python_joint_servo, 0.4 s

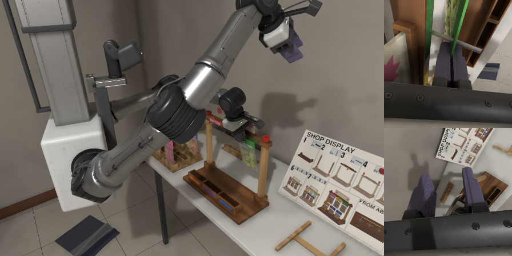R joints 140 34 -101 56 -82 86 65, 611 -330 660, 71 0 -71, -49 -72 -49, 38. L joints 109 -6 -95 63 94 -91 -4, 578 -117 298, 25 8 -96, -92 -29 -27, 1. Torso joints 188. Camera 120 -941 801, 27 86 -44, 94 -32 -4
right.servo_j([2.446, 0.596, -1.756, 0.980, -1.434, 1.504, 1.134])
right.gripper.move(0.038)
left.servo_j([1.896, -0.110, -1.655, 1.101, 1.644, -1.593, -0.067])
left.gripper.move(0.001)
torso.move(0.188)

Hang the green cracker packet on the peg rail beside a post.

left.gripper.move(0.016)
